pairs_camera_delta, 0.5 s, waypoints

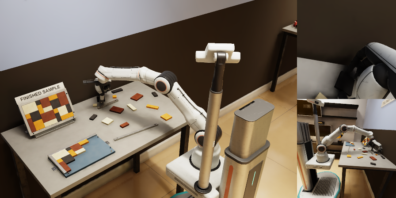R -319 -5 2162, -3 83 56, -23 -55 80, 37, tips 19 26 166, 21 107 167, 9 62 105, -14 57 93, -31 56 83. Base. Camera 1982, 2 -86 -52

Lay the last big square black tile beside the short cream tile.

position x=+0 y=+8 z=+5 grip=-8 thumb thumb_x=+4 thumb_y=+5 thumb_z=-10 index index_x=+2 index_y=-5 index_z=-11 middle middle_x=+0 middle_y=+0 middle_z=+0 ring ring_x=+0 ring_y=+0 ring_z=+1 little little_x=+1 little_y=-1 little_z=+1 | base forward=+0 left=+0 turn_left=+0.0
